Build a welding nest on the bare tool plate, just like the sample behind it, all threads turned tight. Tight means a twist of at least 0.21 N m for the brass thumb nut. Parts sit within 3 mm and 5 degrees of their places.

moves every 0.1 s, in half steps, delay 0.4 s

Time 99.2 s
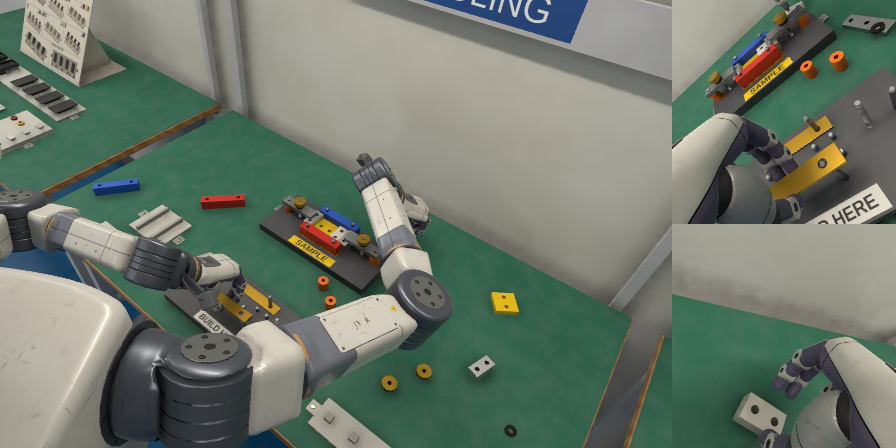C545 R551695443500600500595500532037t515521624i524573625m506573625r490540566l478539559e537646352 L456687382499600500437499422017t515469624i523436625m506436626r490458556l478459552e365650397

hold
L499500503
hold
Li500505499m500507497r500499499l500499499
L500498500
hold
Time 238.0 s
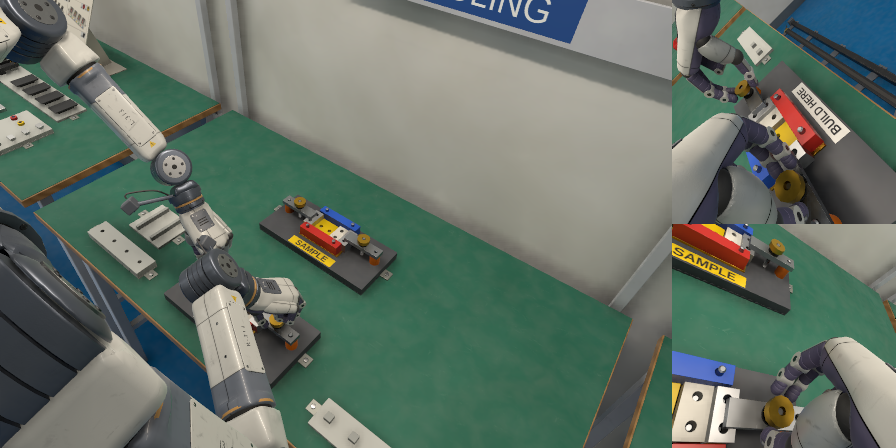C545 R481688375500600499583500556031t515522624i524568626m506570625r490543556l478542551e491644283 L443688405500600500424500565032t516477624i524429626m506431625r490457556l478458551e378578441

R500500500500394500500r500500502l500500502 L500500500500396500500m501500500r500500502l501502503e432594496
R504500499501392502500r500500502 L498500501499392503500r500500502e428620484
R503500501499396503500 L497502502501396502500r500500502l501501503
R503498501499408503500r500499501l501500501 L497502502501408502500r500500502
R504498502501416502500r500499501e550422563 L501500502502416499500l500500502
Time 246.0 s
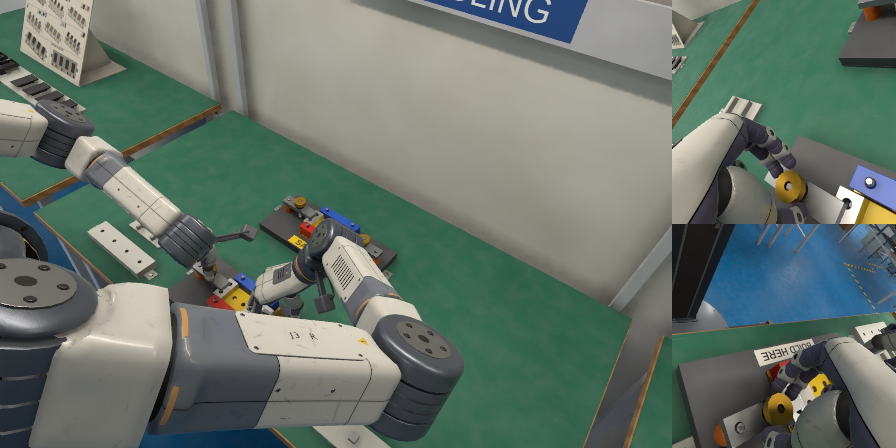C545 R482688374500600500400500497033t514523624i524570625m506571625r490540566l478539559e524610306 L443688405500600500529500404032t515477624i523429626m506430625r490460566l479461560e383620423

R499500498500522500500t500504500i500495500m500495500 L500498500500522500500t500499500i500506500m500505500
R502500499500528500500t500503500i500501500m500501500 L500500500500528500500t499501500i500506500m500501500
R502500499500552500500t500501500i499499500m500499500 L500500500500552500500t499499499i500501499m500501499
R500502500499584498500t501507499i499496499m500496499r500500499l500500499 L500500500500584500500t500491498i500503499m500504498r500500499l500500499e468448541
R499502498499600498500t502512497i499491498m500492498r500500497l501500497 L500500500500600500500t501484496i499506498m500507497r500500497l500500497
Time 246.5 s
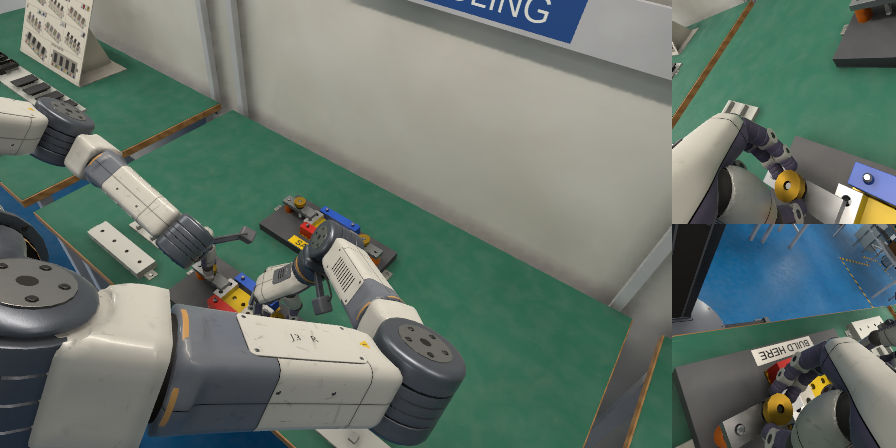C545 R481688374500600500400500503026t515526624i524567625m506567625r490540566l478539559e524610305 L443688405500600500523500403025t516474625i523434626m506434626r490460566l479461560e382619423

R499500498500598500500t502513496m500493497 L498500501500596500500t501482496i499508498m500508498l501500497e457434544
R497500499501590502500t502514496i498491497m500492497r500500497l501501497e484530426 L498500501500590500500t500482495i499508497m499508497r500500497
R497500499501590502500r500500497l501500498e458566417 L499500503498590501500i499509497r500500497l501499498
R497500499502592499500l500500498e439584421 L498500501498592501500l500500498
R497500499501598497500i499493498m500494498r500500497l500500498 L498500501499596498500r499500497l500500498e453444523
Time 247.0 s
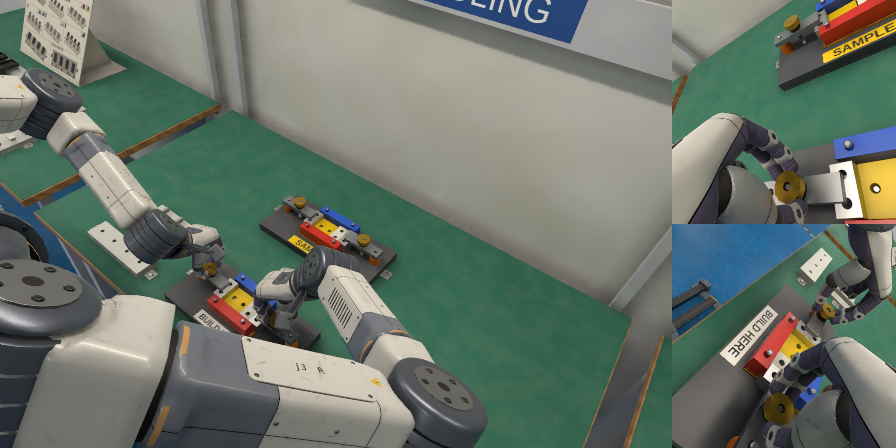C545 R482688374500600499419501559023t515528624i524566625m506566625r490540564l479539558e527609293 L443688405500600500464500407023t516474624i524435626m507435625r491460564l478461558e377610431

R498500501499604498500l500500498 L499500503499602498500r499500497l500500498e452450518
R498500501499612498500r500501497l500501498 L499500503499610498500
R499500503501616497500 L501500502499614498500t499483495r500499498l500499498
R499500503501616497500 L501500502499616498500
R501498502499618498500t504515496r499501499l500501499 L502500503500616500500
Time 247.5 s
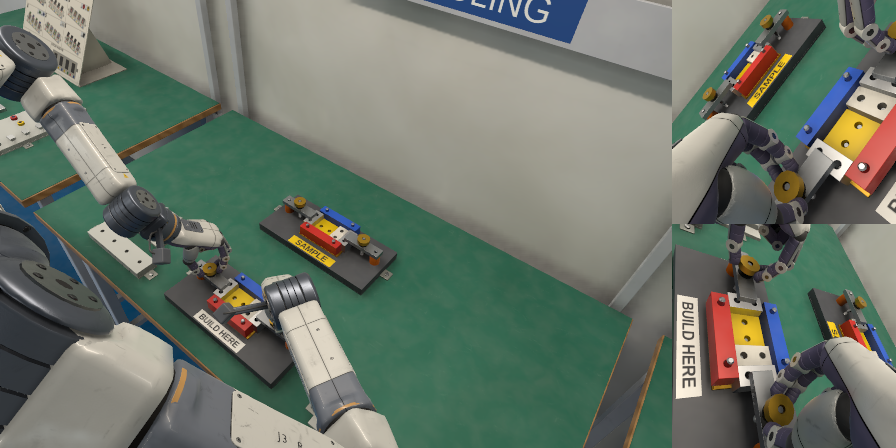C545 R481688374499600499483501599022t514528624i524565625m506566625r491540560l479540554e517622276 L443688405500600500409500459022t517473624i524436625m506436625r490460560l479460554e368595438

R501500502499614498500e379570556 L505498504500612500500r500499499l500499499e609432489
R501500502499606498500 L503498505500604500500
R499500503499602498500r500501499l500501499 L502500503499602503500e564498483
R499500503497606499500 L504500502500604500500r500499499l500500499e548524484
R499500503497604499500 L504500502501602502500e531538486
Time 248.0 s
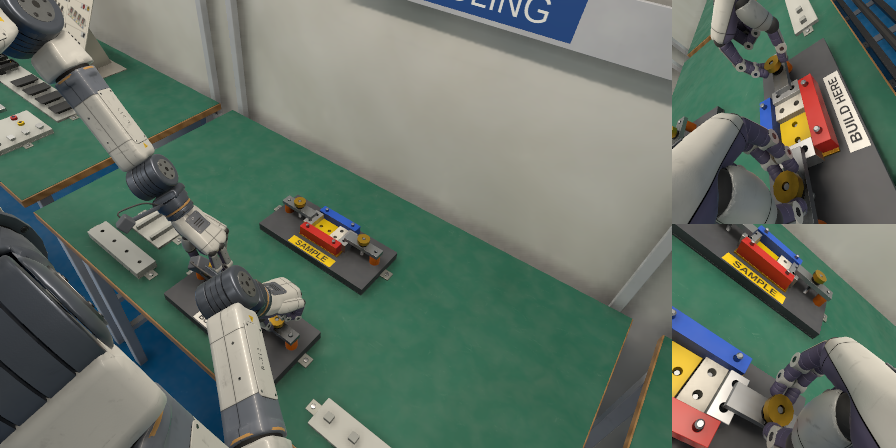C545 R481688374499600500572501570022t515528624i524565625m506566625r490541557l478541552e491643275 L443688404501600500414501552022t516473624i524436625m506436625r490459557l478459552e376577441

R499498503497570499500 L504500502501568502500
R498498501497530499500 L504500502
L504498502500504500500t498486496i498507498m501507497r499499500
Lt498485496i498508498m501508497
Lt498484496
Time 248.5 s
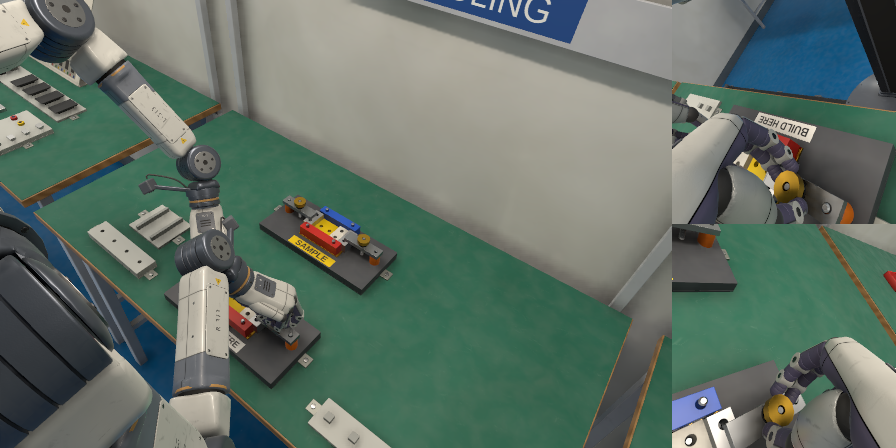C545 R481688374500600501599500488022t514528624i524565625m506566625r490542556l478542551e463653295 L443689405500600500487500599022t517473624i524436625m506435625r490458556l478458551e392578437

hold
R501500502500498500500t502510497i499495499m499495498r500501500 L503500501500498500500t499489497i499506498m499506498
R501500502500490500500t501503500i500498500m500499500r500501500 L503500501500490500500t500497499i500502499m500502499e488504503
R501498502500474500500t500499500i500501500m500501500r500499500 L503500501500474500500t500501500i500499500m500499500e464514510
R500500500500438500500t500497500i500503500m501504500r500499500 L504500502500438500500t500503500i500496500m500497500e430514519
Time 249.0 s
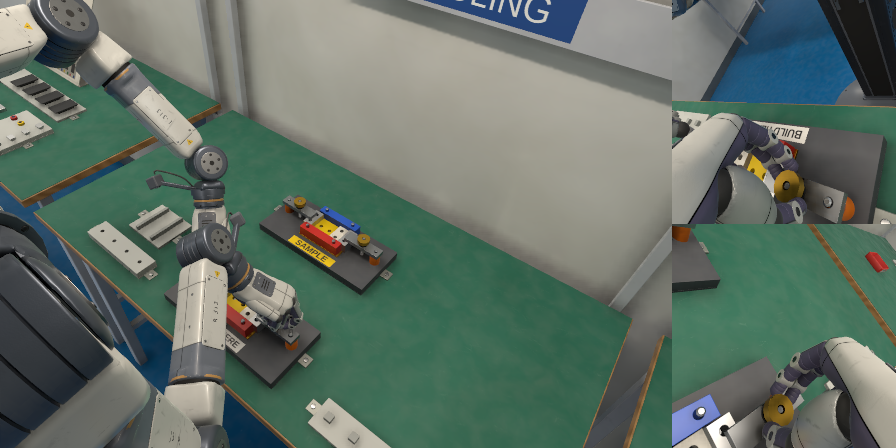C545 R481688374500600500599500485022t515528624i524565625m506566625r490542556l478542551e462653296 L443688405500600500489500599022t516472624i524435625m507435625r489457556l478458551e392579437

R500500500500404500500t500497500i500504500m500504500 L501500502500404500500t500504500i500496500m500496500
R501500497500386500500e614466415 L500498500500384500500
R499500496498382501500 L501498497500382500500t500501500
R499502496499384503500m500501500r500500501l500499501 L502498496499386498500i500498500m500499500r500501502l500501501
R501502497499388503500i500501500r500498503l501498504e619428450 L503500501499390498500r501502506l501502505e500492500
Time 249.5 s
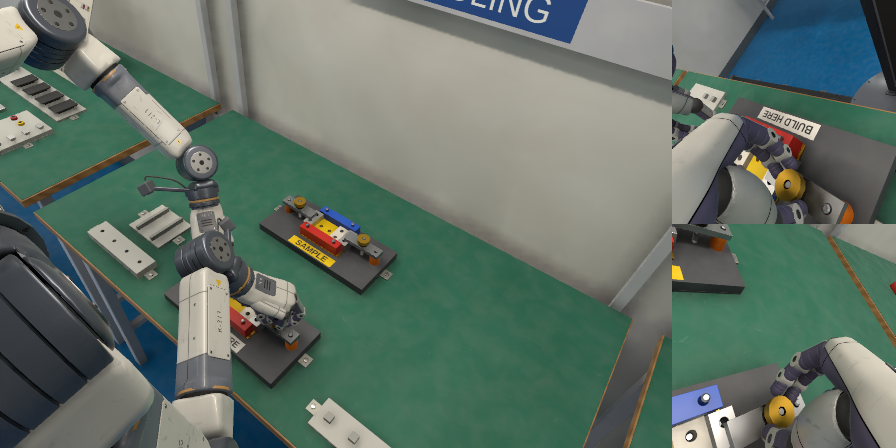C545 R481688375500600500597500523029t515524624i524568625m506569625r490542556l478542551e472652287 L443689405500600500453500588029t516476624i524431625m507432625r489457556l478458551e382580440

R500500500501386502500r500499506l500499503 L501502504502388499500r500501504l500501504e474534501
R499500498501382502500r500499504l501498505 L498504504501384502500t500499500r500500504l501500503e440584497
R499500498499386503500r500500503l500500503 L496502501501388502500r500500502l500500502e426616488
R502500499499396503500r500500502l500500503 L496502501501396502500e441624475
R504500499501402504500r500500502l500500502 L497502502501402502500r500500502l500500502
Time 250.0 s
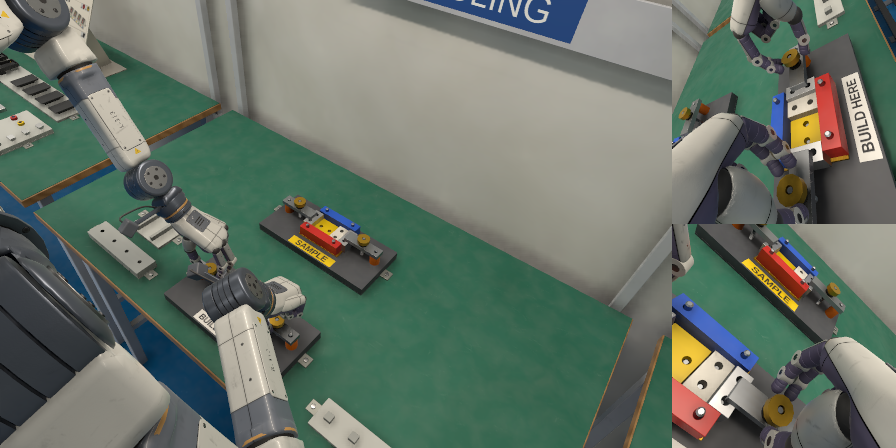C545 R481688374501600499537501593032t515523624i524570625m506571625r490540559l478541554e501637273 L444688405501600499401501511034t515478624i524429625m507429625r490459561l478460555e378576441

R504500499501406504500r500500502 L498502501501406502500r500500502e513582469
R506500501501410502500r500500502 L503500501502410499500l501500502
R506500501501410502500r500500502l500500501 L503500501502410499500r500501501e544564465
R503500501499406503500r500500502 L501502502501406502500r500501501
R499498503499402503500 L502500499501402502500r500501501l500501501e558552461
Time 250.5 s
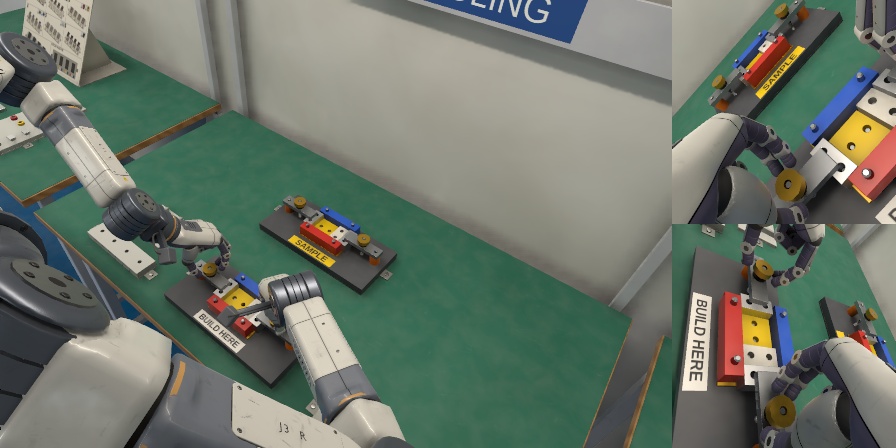C545 R481688374500600499458501591032t515523624i524570625m506571625r490540563l478540558e519620278 L443688405500600499423499436033t515477624i524429625m507429625r490458563l478460557e367598437

R499498503498392501500l501499501 L502502499501394502500r500501501e558554453
R499498503500402500500 L503500501503404501500
R501498502499438503500 L500502500501440502500
R499500498 L500500500500478500500
hold
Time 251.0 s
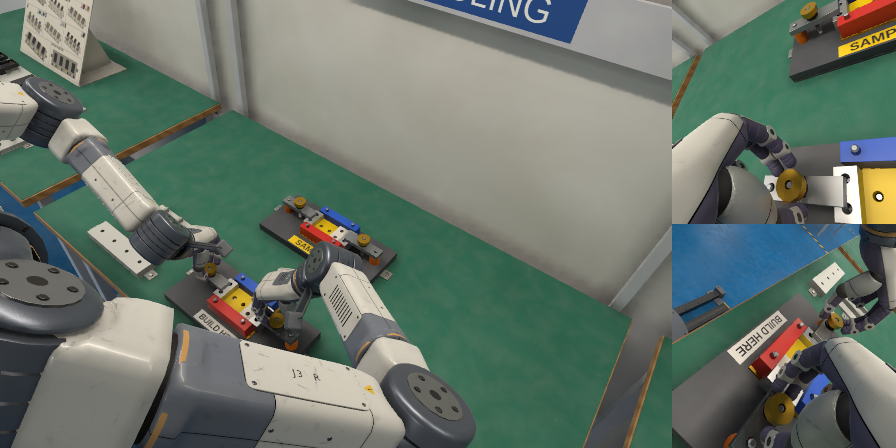C545 R482688374500600500406500534032t515523624i524570625m506571625r490540566l478540559e525612293 L443688405500600499493499400033t515477624i524429625m507429625r490460565l478461559e377613429

Ll501500500
Rt500504500i500497500m500496500 Lt500496500i499503500m500504500
R501502502499506498500t500505500i500495500m500495500 L501500502500506500500t500495500i499505500m500505500
R501502502499514498500t500505500i500495500m500495500 L501500502500514500500t500495500m500505500
R500500500500522500500t500505500i500495500m500494500 L500500500500522500500t499500500i500505500m500506500e497484514
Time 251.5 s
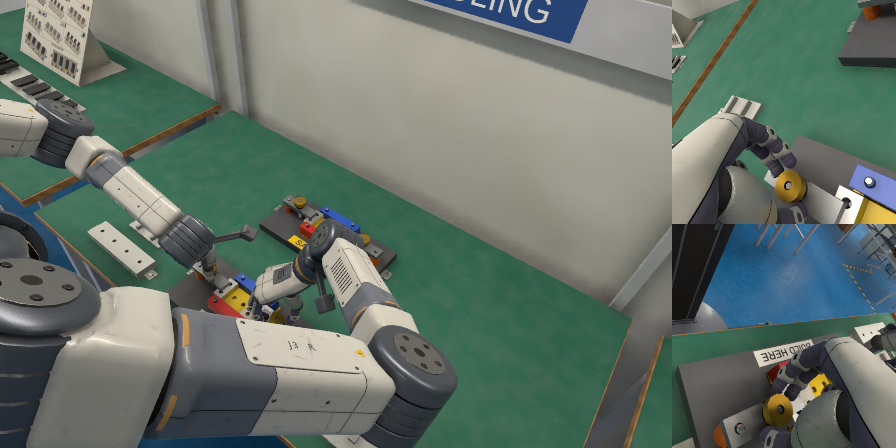C545 R481688374499600500400499497032t515523624i524570625m506571625r490540566l479539560e523613305 L443688405500600500529500404033t515477624i524429625m507429625r490460566l478461559e383620423

R500500500502530499500t500504499i499498499m500497499 L500500500500530500500t500501500i500505500m500501500
R502500499502556499500t501511497i499496498m500495497r500500497l500500498 L500500500500556500500i500505500
R502502499499588498500t503517495i498493498m500493496e514492428 L501500502500588500500t500492498i500501499m500503498e465448541
R499500498500602500500r500500497l501500497 L500500500500602500500t501485496i499504498m499507497r500499498l500500498
R497500499501602502500t502516495i499491498m499491497r500500497e492516418 L499500498500602500500t501484496i499504498r500500497l501500497e456432545
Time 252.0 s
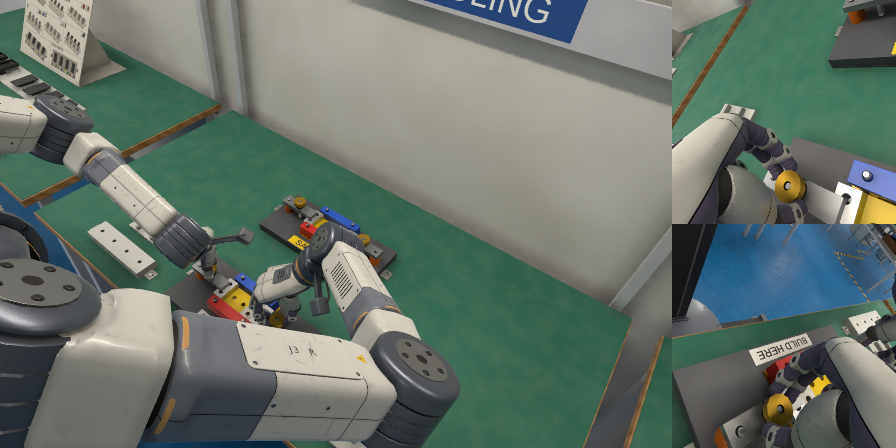C545 R481688374500600499400500508024t514527625i524566626m506566626r490540566l479539560e523613303 L443688405500600500518500402025t516475625i523434625m507435626r490460566l479461559e382619424

R496500501503598501500r500500497l501501497e462554412 L498498501500598500500t500484496i499506499m500507498r500500497
R496500501500600500500r500500497e431586409 L499498503499600498500t499484496i499507498m500508497r500500497l501499497
R497500499499602498500r500500497l500500498e414592423 L501498502499600498500t499483496i499508498m500509497r500500497
R498500501499608498500t503517495r500500497l500500498 L499500503499608498500r500500497l500500498e454442522
R498500501501614497500 L499500503500612500500t499483495r500500497l500500498e464446518
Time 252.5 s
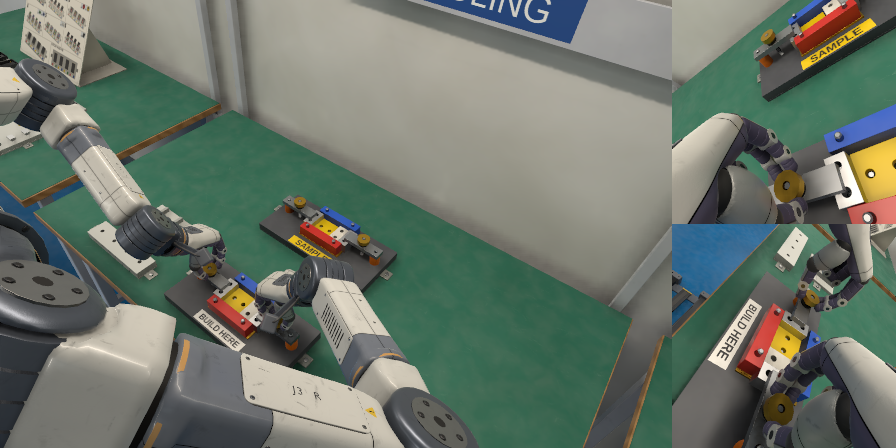C545 R481688374499600499437500578022t514529624i524565625m506565625r491540562l479539556e522616283 L443689405500600500441500419022t517473624i523435625m506436625r490460563l479461557e373603435

R499500503501618497500t504517495r499501498l500501498 L501500502499616498500
R499500503501618497500 L503500501499616498500r500499497l500499498
R499500503499618498500 L503500501499616498500
R501500502499616498500r500501499l500501499 L504498502500612500500
R501500502499604498500e379546564 L502498503498602501500t499483495r499499499l500499499e595452486
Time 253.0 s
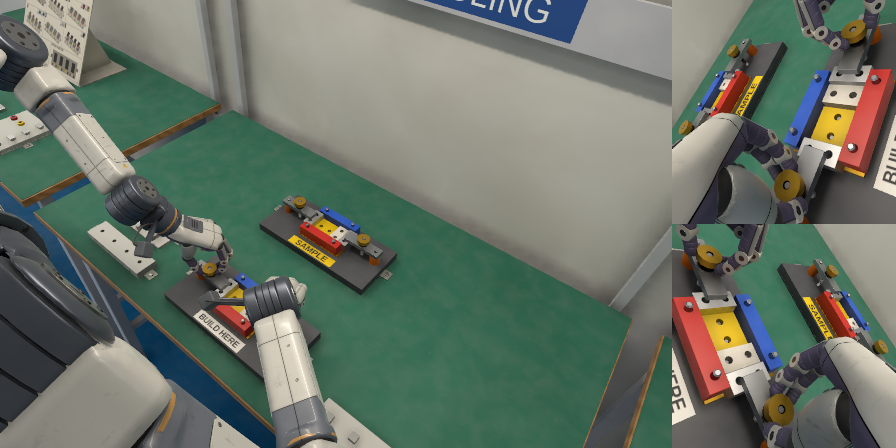C545 R481688374499600499513501599021t514529624i524565625m505565625r491540558l479540553e505633271 L443689405500600501401500488022t517472624i523435625m506436625r490460559l479460554e365591440

R499500503499594498500e412528570 L502498503499592503500
R499500503496594498500m500493498r500502499 L503500501499592503500e550510485
R501500502497604499500 L504500499500602500500t498484495r500498499e534532486
R499498503497592499500 L503500501500590500500e524542489
R498498501497556499500 L501500502501554502500
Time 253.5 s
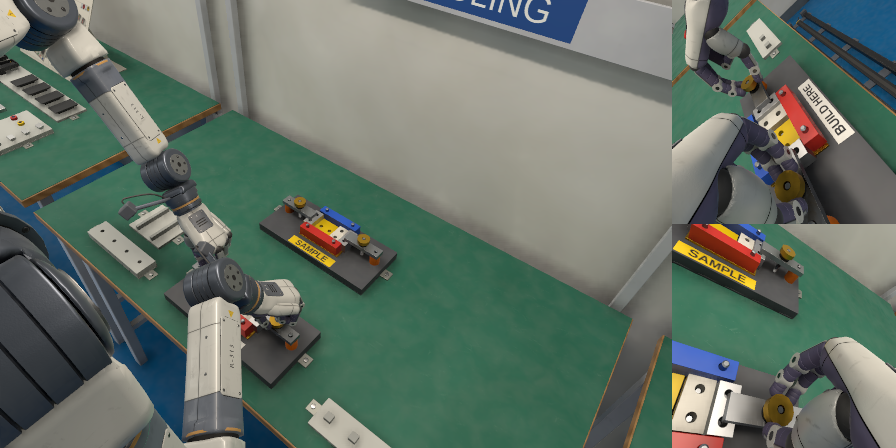C545 R481688374499600501591501542021t515528624i524565625m505565625r490541556l478541551e469652281 L443689405501600500437501578022t516472624i523435625m506435626r490459557l478459551e387573439

hold
hold
hold
R499500503499490498500t503514496i499494498m500495497 L503500501499490498500t500487497i499506498m500508497e482508505
R501500502500476500500t501505499i499498499m500498499 L503500501500476500500t500495499i500502499m500503499e464514510
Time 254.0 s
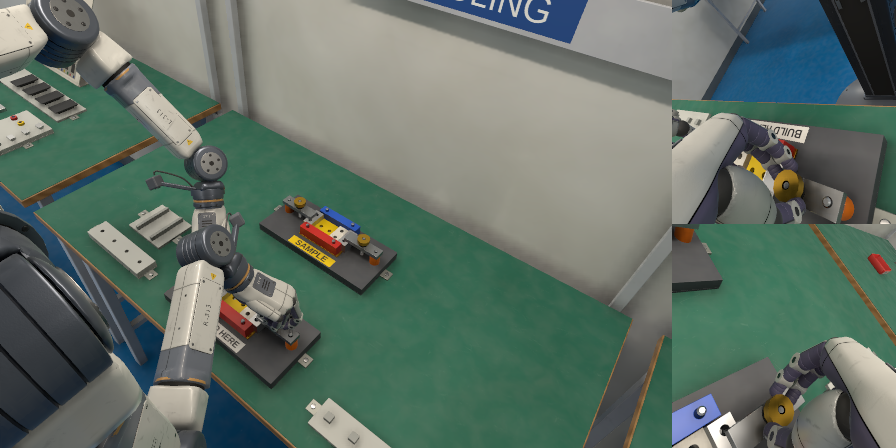C545 R481688374500600500599500485022t514528624i524564625m505565626r490543556l478541551e455654295 L443689405500600500489500599022t515472624i523435625m506435626r490457556l478459551e392579437

R500500500500442500500t500499500i500501500m500501500 L503500501500440500500t500501500i500499500m500499500e432520517
R500500500500406500500t500497500i500503500m500503500 L503500501500406500500t500503500i500497500m500497500
R500500500500384500500t500496500i500505500m500505500e611478407 L503498501499384498500t500505500i500495500m500495500
R499500498499382503500t499497500i500504500 L502498499500382500500
R501500497499386503500m500503500r500499501l500500501 L501498497500386500500t500502500m500497500r500501502l500501502
